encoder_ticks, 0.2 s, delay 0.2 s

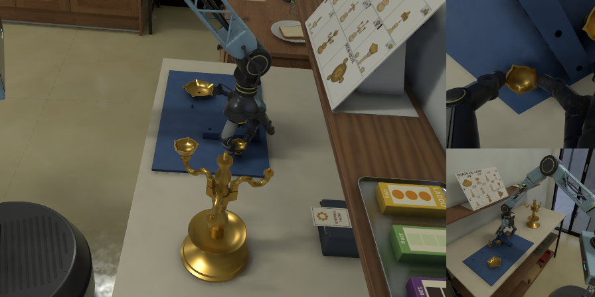R joints 32 54 19 91 -25 40 -28, 754 -234 56, -1 0 -100, 88 47 -1, 43, tips 0 -33 176, 30 107 170, 0 33 178, -30 112 168. Torso joints 563. Camera 301 -1159 906, 31 70 -65, 94 -34 8
2407,2662,2265,3081,1769,2501,1724,43,0,-33,176,30,107,170,0,33,178,-30,112,168,563

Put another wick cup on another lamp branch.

2428,2601,2280,3093,1794,2547,1710,28,0,-28,175,30,100,173,0,24,176,-30,110,168,564
